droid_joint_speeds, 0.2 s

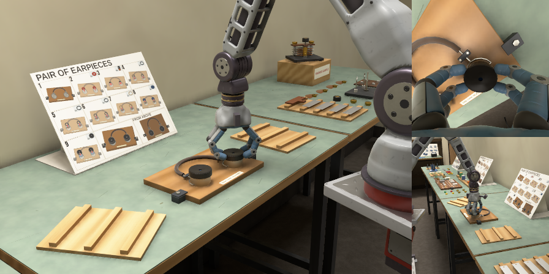R joints 77 34 121 0 25 125, 379 -451 861, 0 0 -100, -93 37 0, 45, tips 19 -31 133, 18 30 132, -18 31 131, -18 -30 131. Torso joints 428. Camera 1047 501 1336, -49 -80 -34, -85 53 -2

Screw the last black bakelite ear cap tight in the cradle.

[0.00, -0.04, 0.01, 0.00, 0.02, 0.00, 0.63, 0.000, -0.011, 0.006, 0.000, 0.000, 0.000, 0.000, 0.006, -0.005, 0.000, 0.000, 0.000, 0.000]
